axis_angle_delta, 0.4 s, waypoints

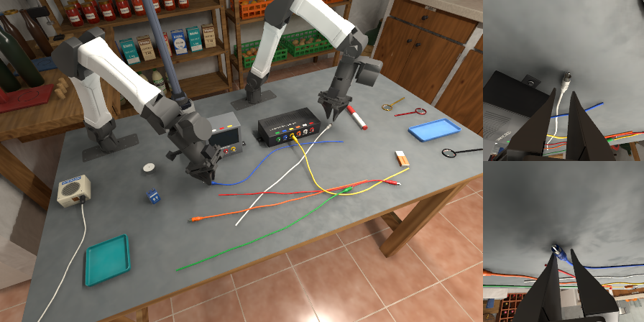R 396 -32 15, 38 37 -85, -70 71 0, 19. L 359 464 40, 13 -32 -94, 93 36 1, 21. Camera 872 -115 599, -63 26 -73, 44 90 -6

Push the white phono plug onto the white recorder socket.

right rotation: 0.13 -0.63 0.77 0.1
left position: 0.9 -0.8 -2.4; rotation: -0.01 -0.06 -1.00 1.7
